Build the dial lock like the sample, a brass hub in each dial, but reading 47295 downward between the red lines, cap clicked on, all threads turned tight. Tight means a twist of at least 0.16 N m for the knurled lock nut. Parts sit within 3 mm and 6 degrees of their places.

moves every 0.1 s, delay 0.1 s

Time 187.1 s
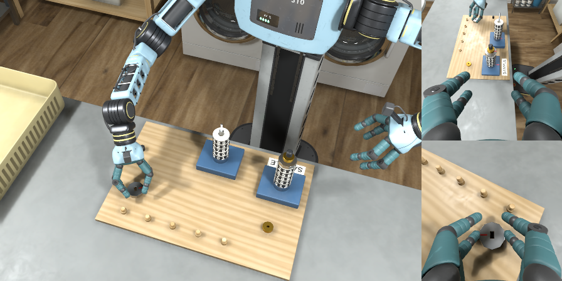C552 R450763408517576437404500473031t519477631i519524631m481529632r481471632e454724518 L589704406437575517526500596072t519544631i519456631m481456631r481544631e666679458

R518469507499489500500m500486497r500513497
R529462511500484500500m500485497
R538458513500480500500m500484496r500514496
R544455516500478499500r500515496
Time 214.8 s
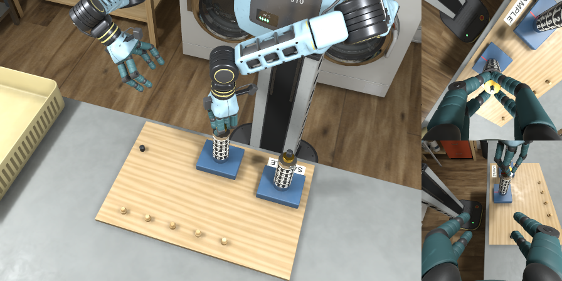C552 R459711468563575481472500404071t519456631i519544631m481544631r481456631e436702547 L508728437500600500527500404000t519504631i519492631m481491631r481512632e579644445

L501499500500566500500
L501499500500566500500t499492496m500513494
L501499500500566501500r500487494
L501499500500566501500e502511493
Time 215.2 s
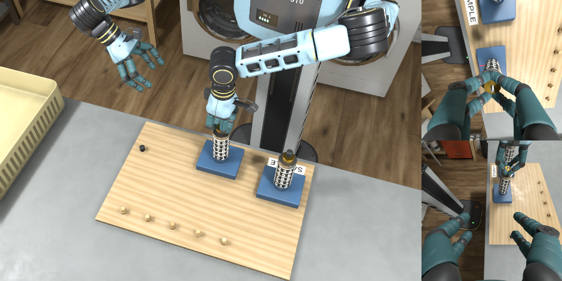C552 R459711468563575481472500404071t519456631i519544631m481544631r481456631e436702547 L509728437500600500450501413000t520503630i519492631m481494630r481508630e582650440

L501499501499566500500
L500499501499566500500
L500499501500566500500
L500498501500566500500
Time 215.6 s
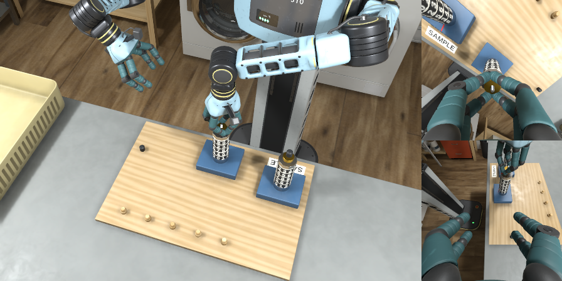C552 R459711467563575481472500404071t519456631i519544631m481544631r481456631e436702547 L509728437501600500403500474000t520503630i519492631m481494630r481508630e583653438

L501499501500566500500
L501499502500566501500
L501499502501566500500
L501499502501566500500e501510496
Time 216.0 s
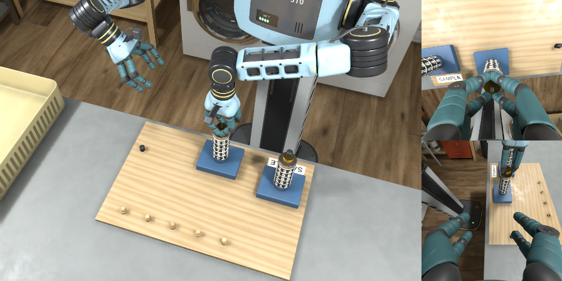C552 R459711467563575481472500404071t519456631i519544631m481544631r481456631e436702547 L508728437500600500414500551000t520503630i519492631m481494630r481508630e584658435

L501499502500566500500
L501498502500567501500
L501498502500567500500
L501499502500567500500
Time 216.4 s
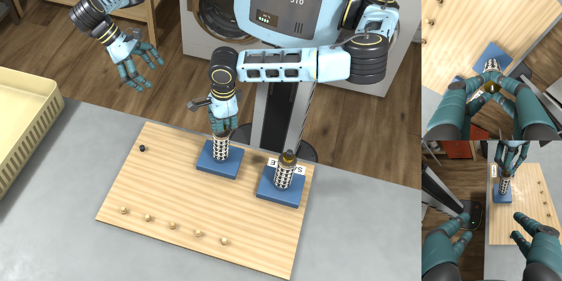C552 R459711467563575481472500404071t519456631i519544631m481544631r481456631e436702547 L508728437500600500476500597000t520503630i519492631m481494630r481508630e584661434

L501499502500566500500e499508498
L502499502500566500500
L502498502500566500500
L502498502500566500500
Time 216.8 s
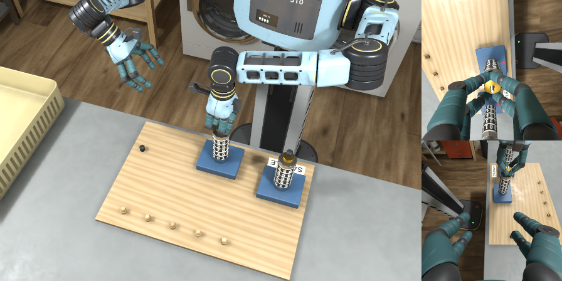C552 R459711468563575481472500404071t519456631i519544631m481544631r481456631e436702547 L508728437500600500552500585000t520503630i519492631m481494630r481508630e585664433

L502499502500563500500
L502499502500544500500
L502499502500523500500
Lt499494498i500512495m500510496r500490496
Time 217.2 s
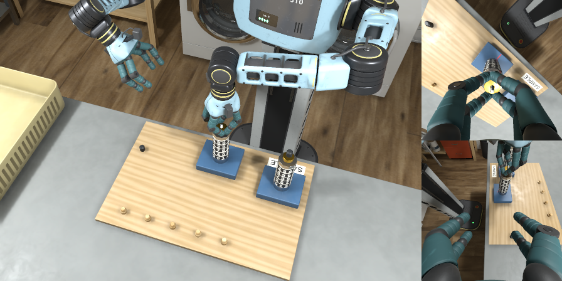C552 R459711468563575481472500404071t519456631i519544631m481544631r481456631e436702547 L508728437499600500593501536000t520503630i519492631m481494630r481508630e585667432

Lt499493497i500513494m500511495r500488495
Li500514493m500512494r500487494
Lm500512494
Lt499498498i500509496m500507497r500493497
L502499501500496500500t499508500i500498499m500496500r500503500
L502499501500477500500t499514501i500491500m500489501r500510501e498495502
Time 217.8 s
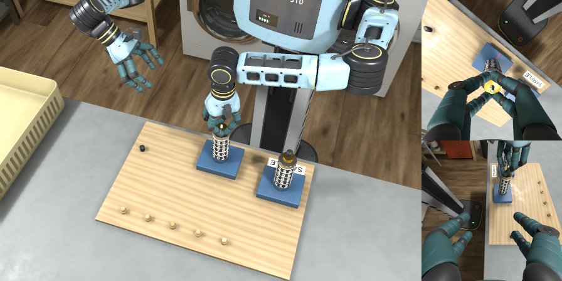C552 R459712467563575481472500404071t519456631i519544631m481544631r481456631e436702547 L508728437500600500595500533000t520503630i519492631m481494630r481508630e585667432

L503499501500456500500t499514502i500490501m500488501r500510501
L502499502500441500500t499511501i500490501m500488501r500511501
L501499501500435500500t499504500m500495500
L501499500500434500500i500498500m500499500r500502500
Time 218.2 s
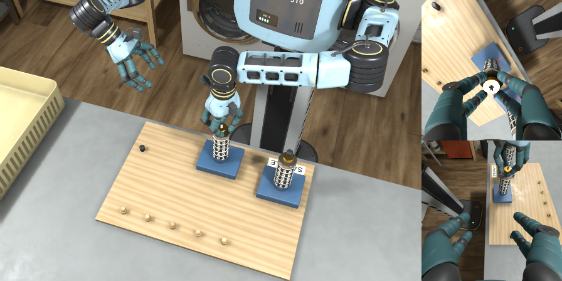C552 R459711468563575481472500404071t519456631i519544631m481544631r481456631e436702547 L508728437500600500574500568018t519518631i519484631m481483631r481517631e585666432

L502499500500434500500t500499500r500499500e498492503
L502499500500434500500
L502499501500434501500
L502500501500434501500e498490504
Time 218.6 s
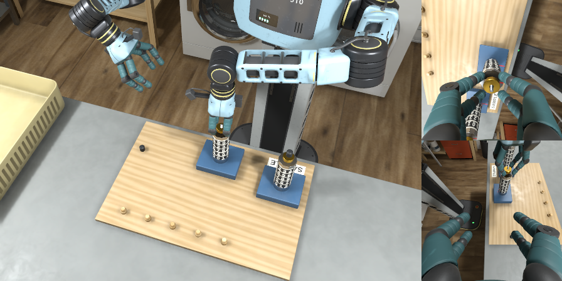C552 R459711468563575481472500404071t519456631i519544631m481544631r481456631e436702547 L508728437500600500504500600021t519518631i519481631m481482631r481519631e584663433

L501499501500434500500
L501499501500434500500
L501499500500434500500
L502500500500434500500
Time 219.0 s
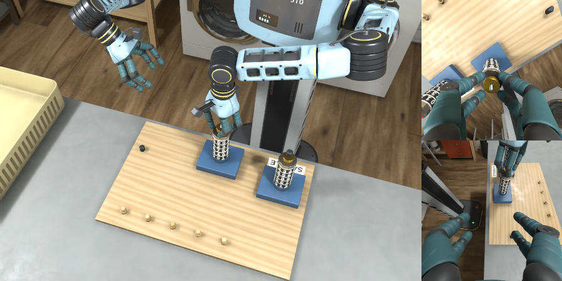C552 R459711468563575481472500404071t519456631i519544631m481544631r481456631e436702547 L508728437500600500432500573021t519518631i519481631m481482631r481518631e584659435

L502500500500434500500e497489506
L502499501500434500500
L501499501500434500500
L501499501500434500500
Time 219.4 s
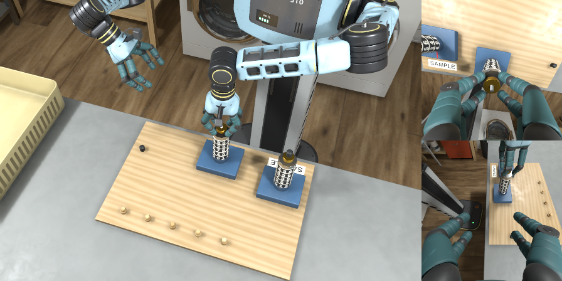C552 R459711468563575481472500404071t519456631i519544631m481544631r481456631e436702547 L508728437500600500400500502021t519518631i519481631m481482631r481518631e583656436

L501499501500434500500
L502499500500434500500
L502499500500434500500e495487509
L502500501500434500500
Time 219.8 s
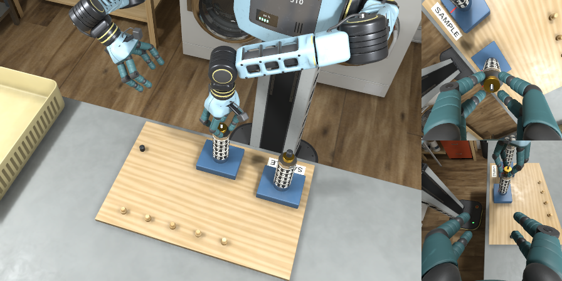C552 R459711468563575481472500404071t519456631i519544631m481544631r481456631e436702547 L508728437500600500428500431021t519518631i519481631m481482631r481518631e582652438

L502500501500434500500
L501499501500434500500
L501499500500434500500
L501499500500434500500
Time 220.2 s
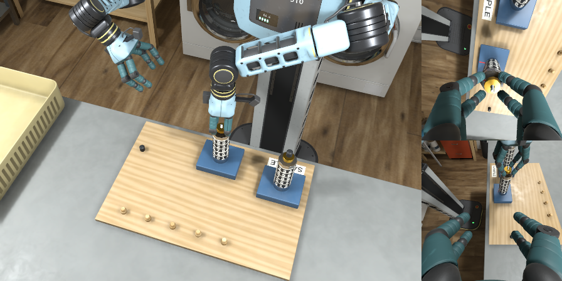C552 R459711468563575481472500404071t519456631i519544631m481544631r481456631e436702547 L508728437500600500499500400021t519518631i519481631m481482631r481518631e581647442

L502499500500434500500e492487515
L502499501500434500500
L502499501500438500500
L502499501500456500500
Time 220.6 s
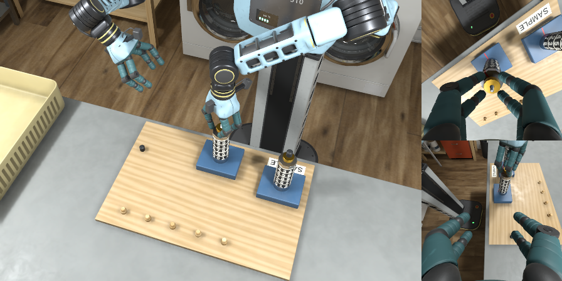C552 R459712468563575481472500404071t519456631i519544631m481544631r481456631e436702547 L508728437500600500570500429021t519518631i519481631m481482631r481518631e578642447

L501500500
hold
hold
hold
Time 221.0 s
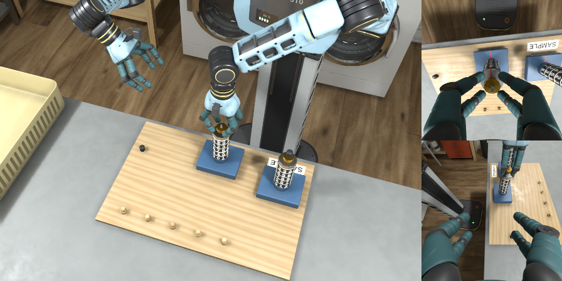C552 R459711468563575481472500404071t519456631i519544631m481544631r481456631e436702547 L508728437500600500592500461021t519518631i519481631m481482631r481518631e577640450

L502499501t500495500i500505500m500505500r500495500
hold
Lt500494500i500505500m500505500r500495500
L502500500500504500500t500494500i500505500m500505500r500495500
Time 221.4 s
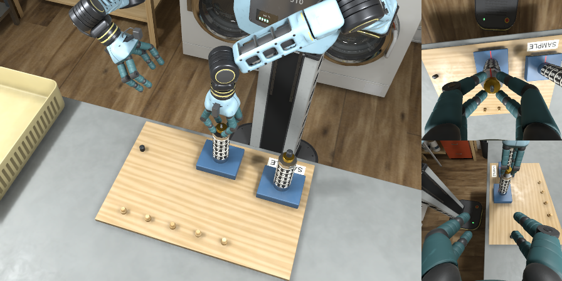C552 R459711468563575481472500404071t519456631i519544631m481544631r481456631e436702547 L508728437500600500592500461013t519514631i519485631m481485631r481515631e577640450

L501500500500523500500t500495500i500505500m500505500r500495500
L501500501500544500500t500494500i500505500m500505500r500494500
L501499501500559500500t500494500i500505500m500505500r500494500
L502499501500564500500i500505500m500505500r500496500
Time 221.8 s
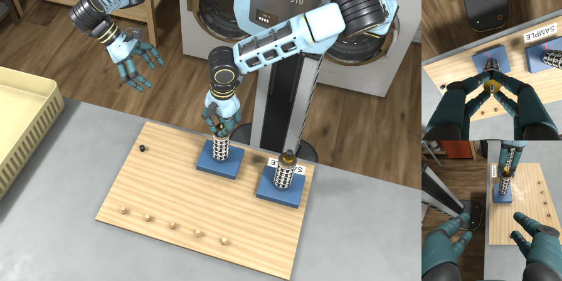C552 R459711468563575481472500404071t519456631i519544631m481544631r481456631e436702547 L508728437500600500575500434002t519508631i519490631m481491631r481510632e578642448

L502499501500565500500t499498499i500502499m500502499r500497498
L502500501500566500500t499495497i500507497m500507497r500492496
L502500501500566500500t499492495i500513493m500512493r500486493
L502499501500566500500t499490494i500515492m500515492r500484492
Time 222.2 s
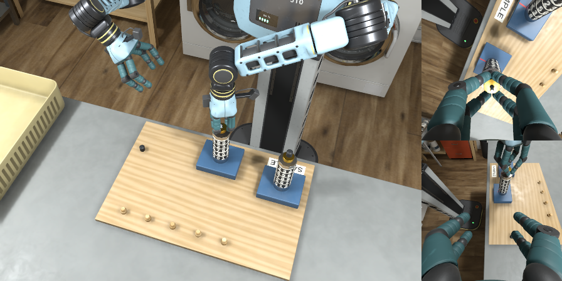C552 R459711468563575481472500404071t519456631i519544631m481544631r481456631e436702547 L508728437500600500507500400000t519506631i519491631m481492631r481509631e580647443

L501499501500566501500t499491496i500514493m500514493e503512491
L501499501500566501500
L501498501500566501500m500512494
L501499501500566500500
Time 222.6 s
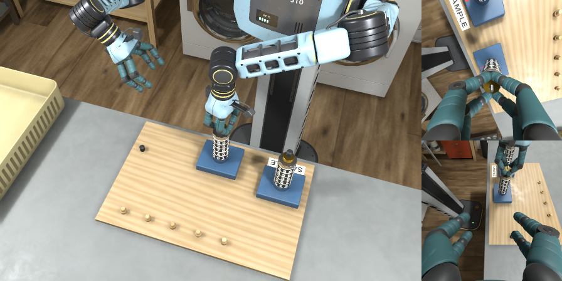C552 R459711468563575481472500404071t519456631i519544631m481544631r481456631e436702547 L508728437500600500434500425000t519505630i519492631m481494630r481507631e582651439

L501499501500566500500
L502499501500566500500
L502499501500566500500
L502499501500566500500e501509496
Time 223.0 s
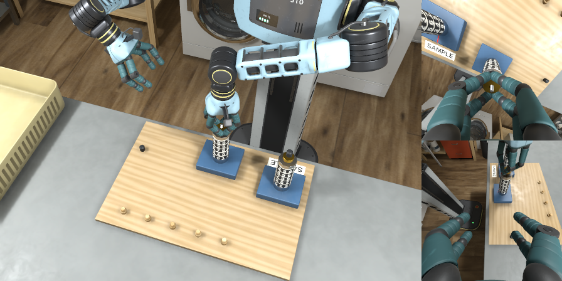C552 R459711468563575481472500404071t519456631i519544631m481544631r481456631e436702547 L508728437500600500400500494000t519505630i519492631m481494630r481507631e583656436

L502498501500566500500
L501499501500566501500
L501499501500566501500
L502499501500566500500
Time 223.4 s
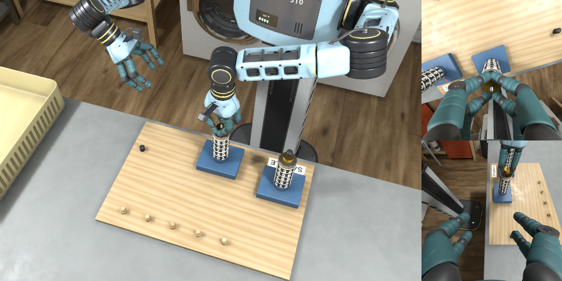C552 R459711468563575481472500404071t519456631i519544631m481544631r481456631e436702547 L508728437500600500426500567000t519504630i519492631m481494630r481507631e584659435

L501499501500566500500
L501498501500566500500
L501498501500566500500e500507498
L501498501500566500500
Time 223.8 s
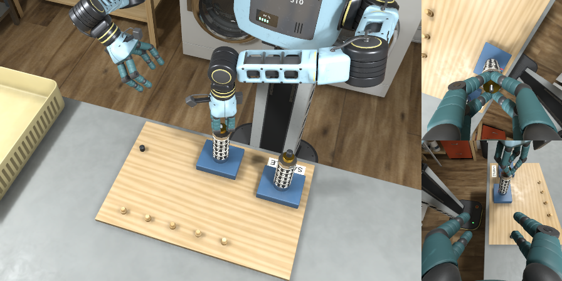C552 R459711468563575481472500404071t519456631i519544631m481544631r481456631e436702547 L508728437500600500495500600000t519504630i519492631m481494630r481507631e585663433

L501499501500566500500
L501499501500566500500
L501498501500566500500
L501498501500563500500
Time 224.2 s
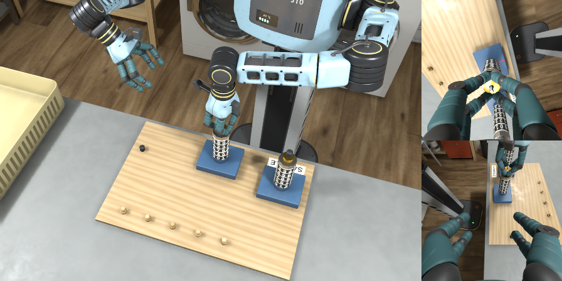C552 R459711467563575481472500404071t519456631i519544631m481544631r481456631e436702547 L508729437500600500568500574000t519504630i519492631m481494630r481507631e585666432

L501498501500544500500
L501499501500523500500
hold
hold
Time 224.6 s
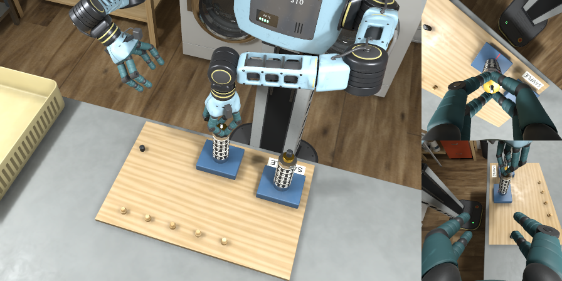C552 R459711468563575481472500404071t519456631i519544631m481544631r481456631e436702547 L508729437500600500594500534000t519505631i519492631m481494630r481507631e585668432

hold
hold
L501498501500496500500t499497498i500508496m500506497r500492496e499497501
L501498501500478500500t499506500i500498499m500496500r500503499e499494502
L501498501500457500500t499512500i500491500m500489501r500510500
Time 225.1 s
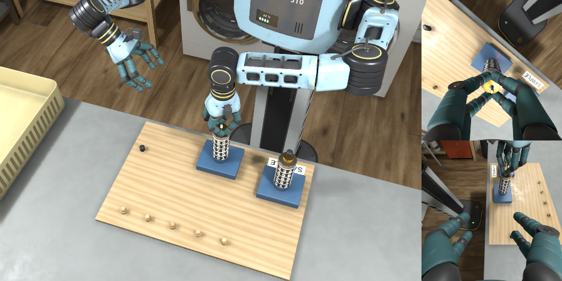C552 R459711467563575481472500404071t519456631i519544631m481544631r481456631e436702547 L508728437500600500593500536000t519505631i519492631m481494630r481507631e585668432

L502499501500441500500t500512501i500489501m500488501r500511501
L502499501500435500500t500511500i500488501m500489501r500511501
L502499501500434500500t500504501i500494501m500494501r500508501
L502500500499434500500t500501500i500498500m500499500r500502500
